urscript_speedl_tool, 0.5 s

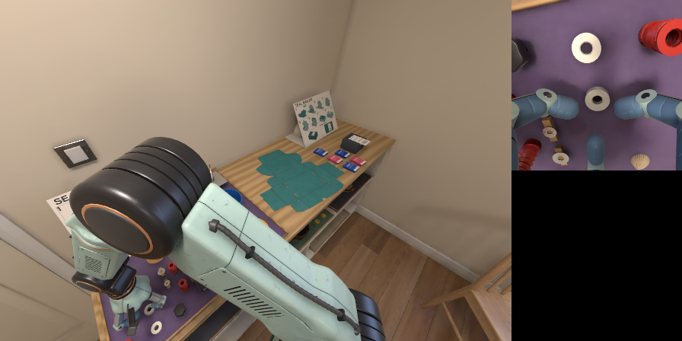R -327 675 181, 1 100 0, -100 1 -2, 38, tips 0 -27 132, 23 13 132, -24 13 132. Base. Camera 1571, 0 64 77, 100 0 0

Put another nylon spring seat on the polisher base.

speedl(in_tool([0.002, -0.002, 0.069, 0.00, 0.00, 0.00]), a=5)
rq_move(187)
set_thumb([0.000, 0.000, 0.000])
set_index([0.000, 0.000, 0.000])
set_middle([0.000, 0.000, 0.000])
set_base([0.000, 0.000, 0.000])
